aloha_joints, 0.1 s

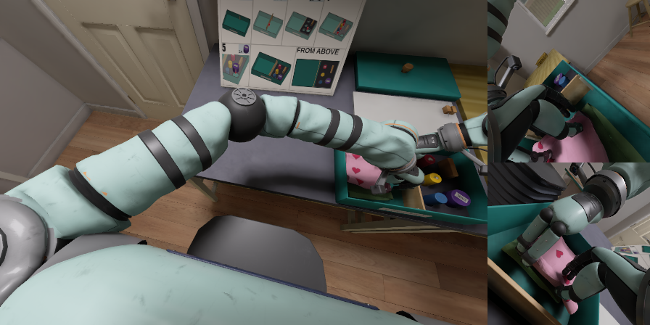R joints 56 88 -61 100 149 -70 -64, 445 -325 41, 0 3 -100, -4 100 3, 21, tips 12 22 105, 18 56 105, 4 56 105. L joints 98 -8 -82 62 92 -42 14, 371 -325 42, 0 -12 -99, -3 99 -12, 21, tips 13 -23 105, 18 -56 106, 3 -56 105. Torso joints 177. Base. Head 13 54. Camera 169 13 490, 38 13 -91, 22 -97 -5
[1.715, -0.137, -1.438, 1.077, 1.601, -0.725, 0.237, 0.25, 0.013, -0.023, 0.105, 0.018, -0.056, 0.106, 0.003, -0.056, 0.105, 0.981, 1.535, -1.057, 1.748, 2.604, -1.222, -1.120, 0.26, 0.012, 0.022, 0.105, 0.018, 0.056, 0.105, 0.004, 0.056, 0.105, 0.177, 0.000, 0.000, 0.000, 0.227, 0.948]

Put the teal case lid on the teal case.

[1.804, -0.067, -1.476, 1.177, 1.644, -0.699, 0.304, 0.25, 0.013, -0.023, 0.105, 0.018, -0.056, 0.106, 0.003, -0.056, 0.105, 1.023, 1.562, -1.047, 1.793, 2.615, -1.241, -1.056, 0.25, 0.013, 0.022, 0.105, 0.018, 0.056, 0.105, 0.004, 0.056, 0.105, 0.177, 0.000, 0.000, 0.000, 0.227, 0.948]
